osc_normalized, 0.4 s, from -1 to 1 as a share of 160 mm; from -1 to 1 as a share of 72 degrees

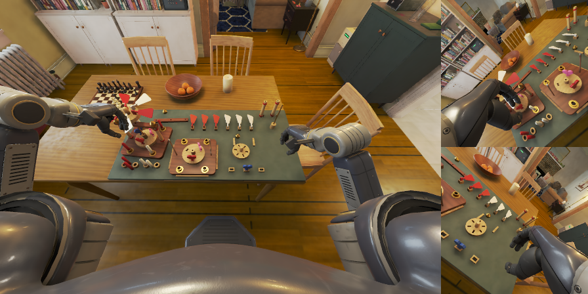R 405 -260 225, 0 0 -100, 99 11 0, 32, tips 15 23 125, 23 70 125, 6 70 126, -10 41 66, -21 39 59. L 413 340 317, 0 0 -100, -98 17 0, 18, tips 15 -30 124, 24 -63 125, 7 -63 126, -10 -40 66, -21 -39 59. Base. Head 0 58. Camera 101 0 713, 53 0 -85, 0 -100 0

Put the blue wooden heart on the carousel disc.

[-0.044, 0.447, -0.358, 0.006, 0.003, -0.038, 0.33, 0.000, 0.000, 0.000, 0.000, 0.000, 0.000, 0.000, 0.000, 0.000, 0.000, 0.000, 0.000, 0.000, 0.000, 0.000, -0.001, 0.005, 0.002, 0.000, 0.000, 0.000, 0.63, 0.000, 0.000, 0.000, 0.000, 0.000, 0.000, 0.000, 0.000, 0.000, 0.000, 0.000, 0.000, 0.000, 0.000, 0.000, 0.000, 0.000, 0.000, 0.000, 0.000]
